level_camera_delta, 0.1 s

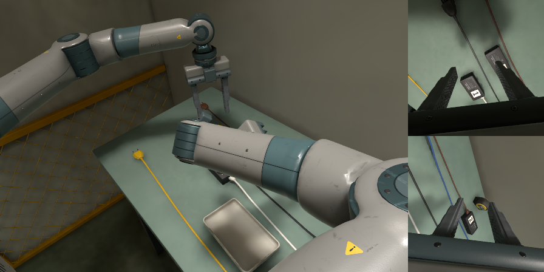R 132 480 457, 73 59 36, 63 -78 -1, 51. L -28 515 711, 4 100 -8, 97 -2 24, 78. Camera 663, -7 65 75, 99 11 0

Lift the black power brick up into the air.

R484515517499484484500 L521521498498481500500
